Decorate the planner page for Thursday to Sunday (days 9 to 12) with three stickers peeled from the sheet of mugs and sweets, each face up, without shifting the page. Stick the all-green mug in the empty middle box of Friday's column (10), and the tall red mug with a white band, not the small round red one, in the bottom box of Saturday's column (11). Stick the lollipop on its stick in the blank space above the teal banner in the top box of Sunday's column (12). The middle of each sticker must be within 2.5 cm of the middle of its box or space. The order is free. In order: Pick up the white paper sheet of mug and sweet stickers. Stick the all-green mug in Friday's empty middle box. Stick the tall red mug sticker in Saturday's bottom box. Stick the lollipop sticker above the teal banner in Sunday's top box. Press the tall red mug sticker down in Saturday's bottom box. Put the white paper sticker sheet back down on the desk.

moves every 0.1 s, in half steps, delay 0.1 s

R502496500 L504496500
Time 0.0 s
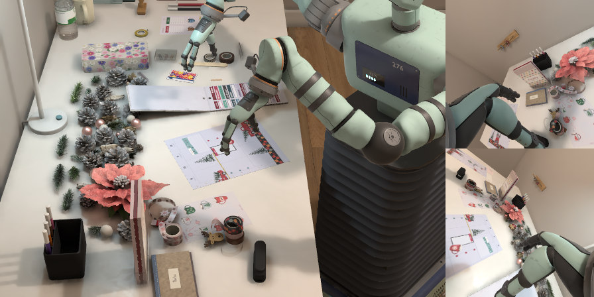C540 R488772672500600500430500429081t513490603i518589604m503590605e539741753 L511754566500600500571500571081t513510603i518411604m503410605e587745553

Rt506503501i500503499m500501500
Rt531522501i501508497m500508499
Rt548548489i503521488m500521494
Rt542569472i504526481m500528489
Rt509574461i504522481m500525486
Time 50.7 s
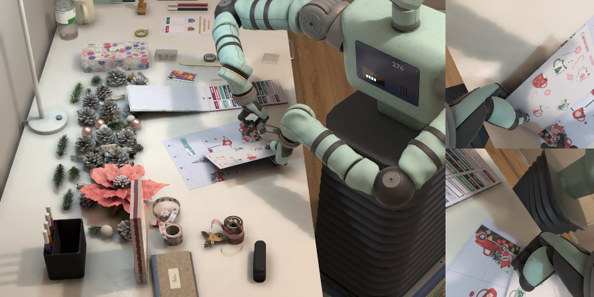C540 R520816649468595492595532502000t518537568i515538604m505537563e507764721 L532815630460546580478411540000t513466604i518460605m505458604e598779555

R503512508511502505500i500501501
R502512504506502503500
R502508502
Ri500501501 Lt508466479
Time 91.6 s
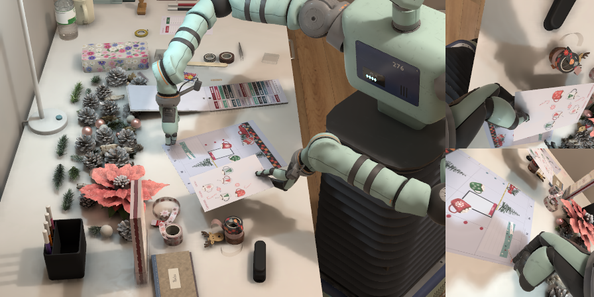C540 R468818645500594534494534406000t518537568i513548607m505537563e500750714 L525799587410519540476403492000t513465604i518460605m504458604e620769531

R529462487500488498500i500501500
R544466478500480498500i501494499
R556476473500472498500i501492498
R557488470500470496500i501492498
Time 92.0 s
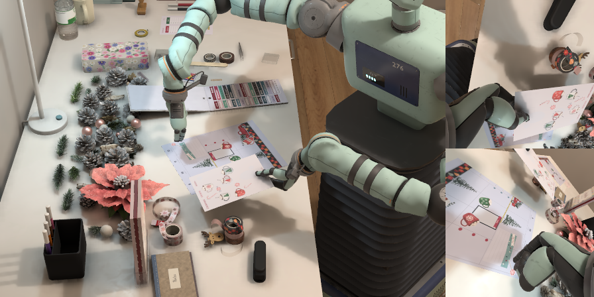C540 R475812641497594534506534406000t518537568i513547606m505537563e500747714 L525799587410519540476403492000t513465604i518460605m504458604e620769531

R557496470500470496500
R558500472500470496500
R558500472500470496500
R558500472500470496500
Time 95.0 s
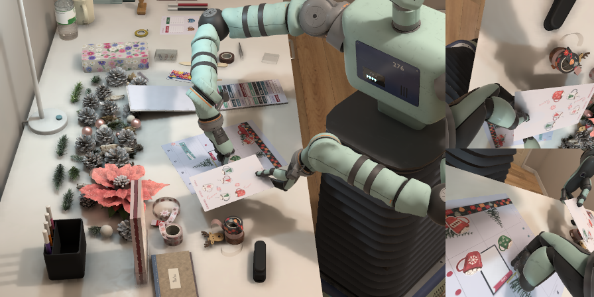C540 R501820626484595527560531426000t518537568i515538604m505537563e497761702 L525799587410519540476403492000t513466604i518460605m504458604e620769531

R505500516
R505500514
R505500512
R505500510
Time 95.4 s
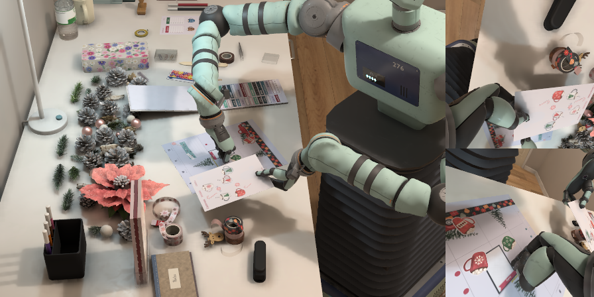C540 R501820629484595527560531426000t518537568i515538604m505537563e497760704 L525799587410519540476403492000t513466604i518460605m504458604e620769531

R505500508i499505502
hold
hold
Ri499506502
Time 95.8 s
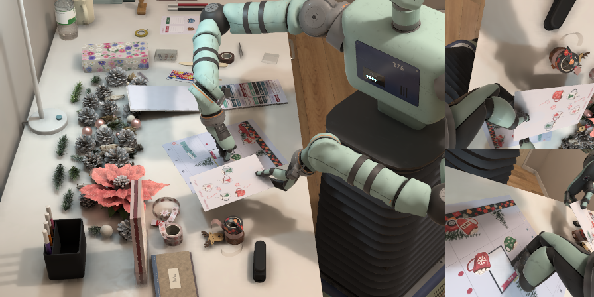C540 R502820630484595527560531426000t518537568i515538604m505537563e498759705 L525799587410519540476403492000t513466604i518460605m504458604e620769531

hold
Ri499507502
R502500504
R503496506i499507502
R503492506i499507502
R505486506500500498500
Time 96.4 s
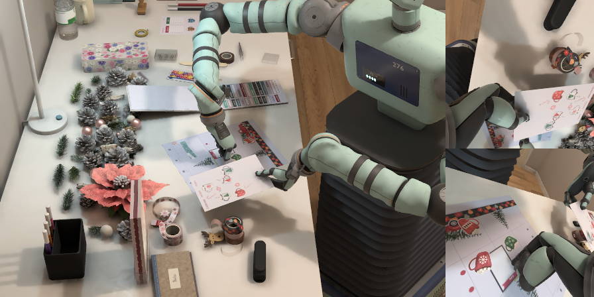C540 R502819631484595527560531427000t518537568i514542605m505537563e498758706 L525799587410519540476403492000t513466604i518460605m504458604e620769531

R509480507493500495500i499503501
R515476513487502489500i500498499
R522474520480502484500i501496499
R527474526478502480500
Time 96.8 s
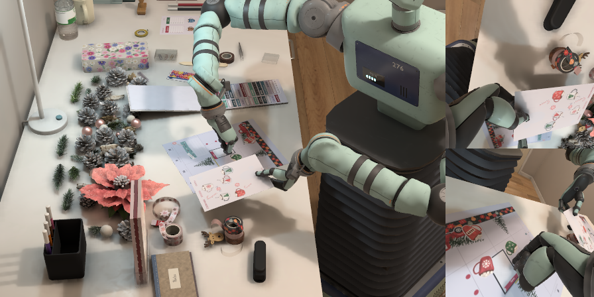C540 R504815632490597521561522424000t518537568i514543605m505537563e499756710 L525799587410519540476403492000t513466604i518460605m504458604e620769531

R533484531476500478500
R535496535476500476500
R536500537476502476500i500499500
R536502537476502478500
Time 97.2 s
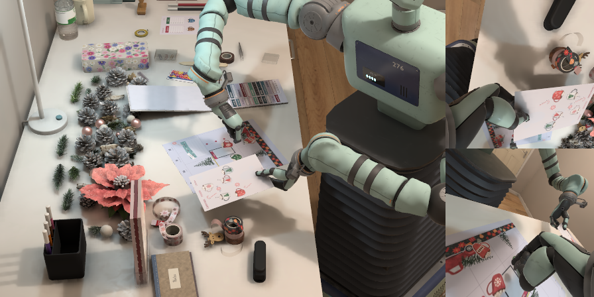C540 R511813639507600503562497422000t518537568i515541605m505537563e504751721 L525799587410519540476403492000t513466604i518460605m504458604e620769531

R533502535476502480500 Lm501510494
R531502533478502480500
R527510528482500484500
R522518522487500487500 Lm502511493
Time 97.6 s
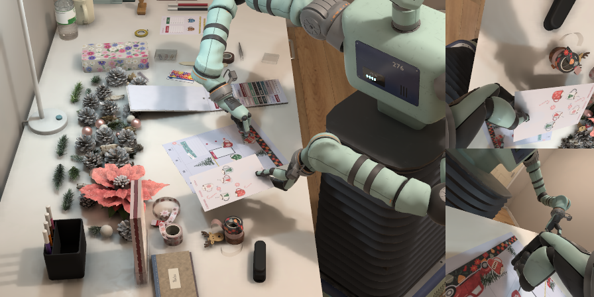C540 R519815646523596484559473424000t518537568i515540605m505537563e513751733 L525799587410519540476403492000t513466604i518460605m502458604e620769531

R515518515491500491500
R511516509493500495500
R507508505
hold
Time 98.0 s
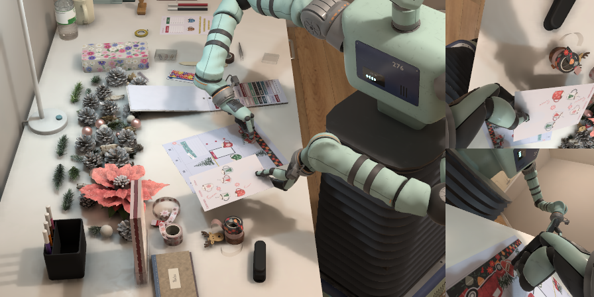C540 R521818648528594478557466425000t518537568i515540605m505537563e517756736 L525799587410519540476403492000t513465604i518460605m503458604e620769531

hold
hold
R504500502
R507506505
R505510506
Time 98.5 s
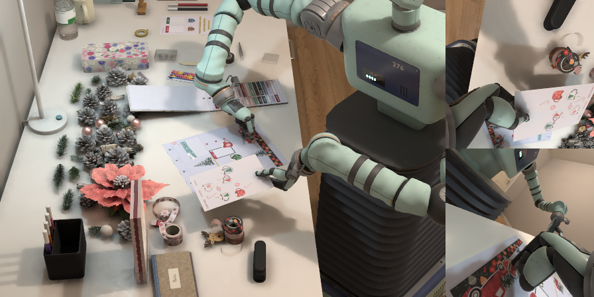C540 R521819649528594479557466425000t518537568i515540605m505537563e517756736 L525799587410519540476403492000t513465604i518460605m503458604e620769531

R502512502500500500500
R502514502
R502512502
R502510502
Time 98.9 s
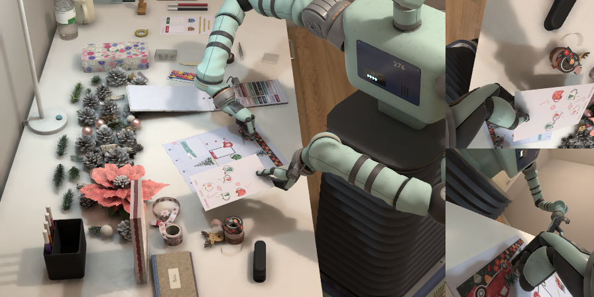C540 R521820649528593478557465425000t518537568i515540605m505537563e517758736 L525799587410519540476403492000t513465604i518460605m503458604e620769531

hold
R504508500
hold
hold
hold
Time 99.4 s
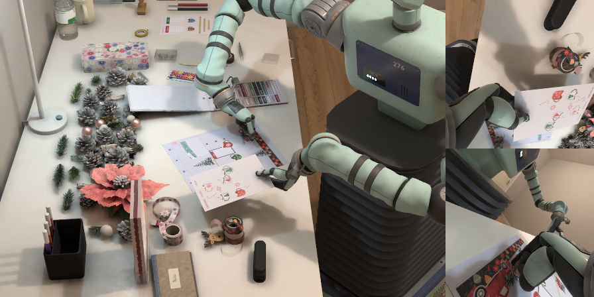C540 R521820649528593478557466425000t518537568i515540605m505537563e517757736 L525799587410519540476403492000t513465604i518460605m503458604e620769531

Ri499500500
hold
R502506502
hold
R502508500
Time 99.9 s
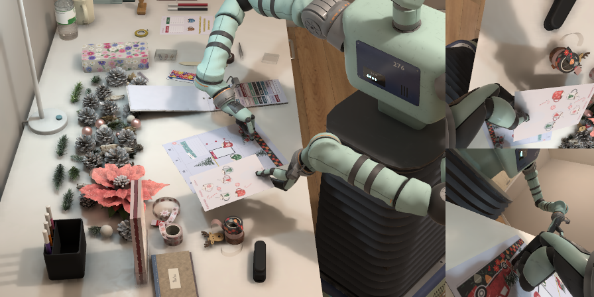C540 R521820649528593478557466425000t518537568i514540605m505537563e517757736 L525799587410519540476403492000t513465604i518460605m503458604e620769531

hold
hold
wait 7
R502504500
R502502500
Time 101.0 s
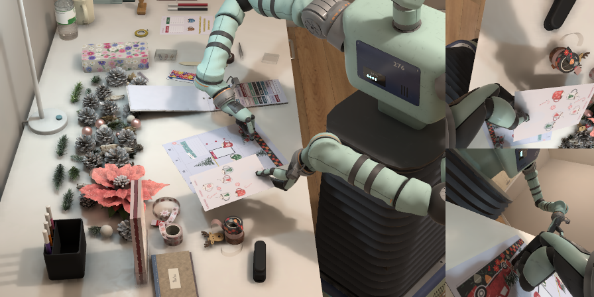C540 R521820649528593478557466425000t518537568i514540605m505537563e517757736 L525799587410519540476403492000t513465604i518460605m503458604e620769531

R502500500
R502498500
R502494500
R504490502
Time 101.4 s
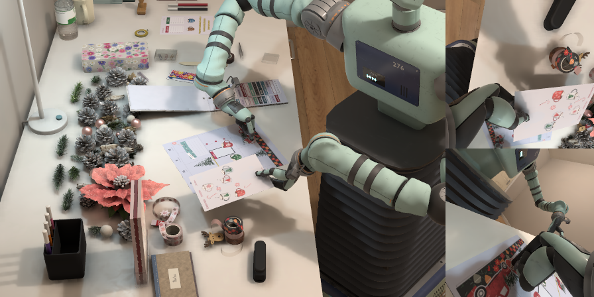C540 R521820649528594479557466425000t518537568i514540605m505537563e517757736 L525799587410519540476403492000t513465604i518460605m503458604e620769531

R504486502
R500482500
R487476493
R474472484e489506487
